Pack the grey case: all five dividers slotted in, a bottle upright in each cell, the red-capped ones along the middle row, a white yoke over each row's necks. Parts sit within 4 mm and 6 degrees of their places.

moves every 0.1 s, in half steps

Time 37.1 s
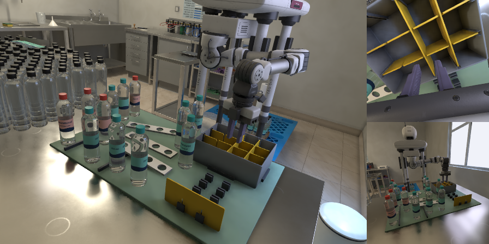C525 R553596427499600501567501426028e617535493

R468490445500536500500e466500451
R467492447500534500500
R467492447500534500500
R468494445498536499500
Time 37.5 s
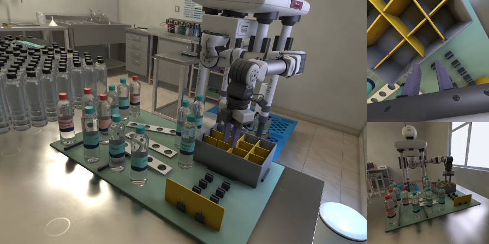C525 R546594415499600501545501411028e609536482

R468496445498536499500
R468498445498536499500
R468500445499536502500e455500460
R467502447499536502500
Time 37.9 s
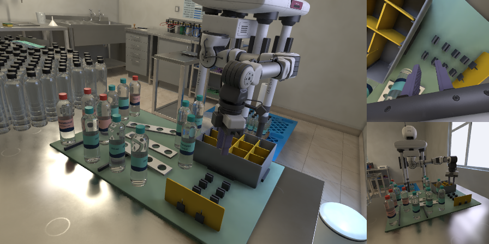C525 R539593403499600501519501402028e599537472

R469504448498536499500
R468506445498536499500
R468506445498536499500
R468508445498536499500
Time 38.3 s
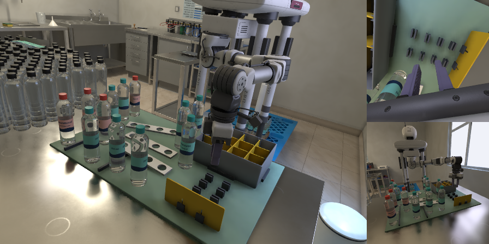C525 R532595391499600501491500400028e588539464

R468510445500534500500e440506469
R468510445500534500500e436506470
R468510445498536499500e435506473
R467512447498536501500e432506475
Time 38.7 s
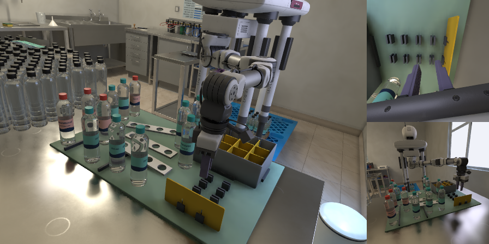C525 R525597379499600501465500406028e573541457

R469512448498534501500
R472512453498530499500
R479508465498522499500
R488506478498516499500
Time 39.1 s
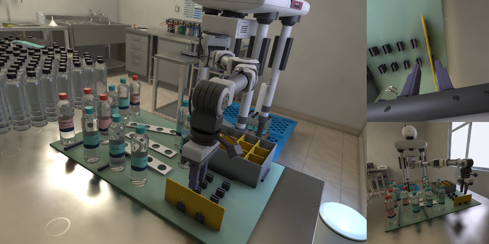C525 R520599370499600500447500415028e558543453

R495502488
hold
hold
hold
R500518500
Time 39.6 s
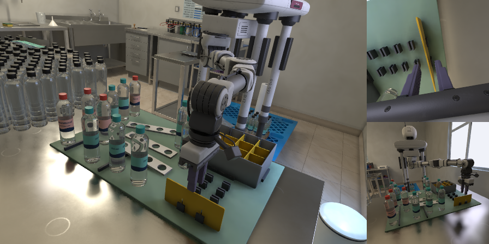C525 R519599369499600500445499417028e556543452

R500538500
R501550498
R501548498500500500472
R500530500
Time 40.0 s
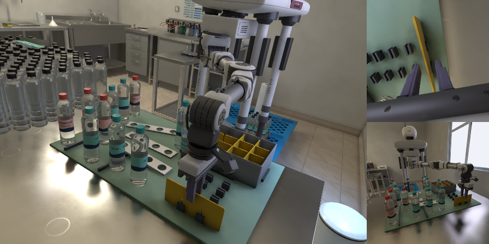C525 R519609369499600500445499417028e555548452

R498512501
R500504500
hold
hold
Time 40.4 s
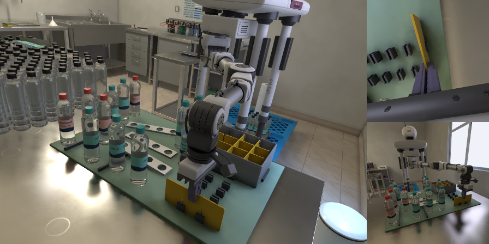C525 R519610369499600500445499417002e555549452

hold
hold
R500486500
R500466500
R501436502500498500500e505462504
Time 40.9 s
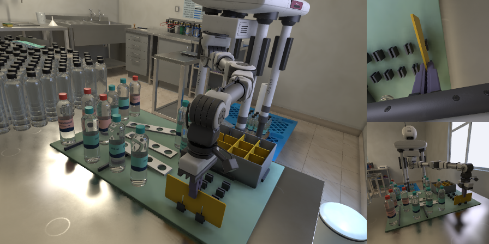C525 R519605369499600500445499417002e556548452

R506420508500494500500e515454506
R516424523500484500500e542458512
R527440539502476501500
R534456549502468501500
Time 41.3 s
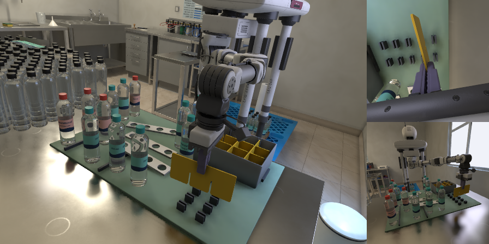C525 R524590375499600499457499410002e564539454

R534466557502464501500
R533472559502464501500
R533474559502464501500e569478534
R531476559502462501500e564476537
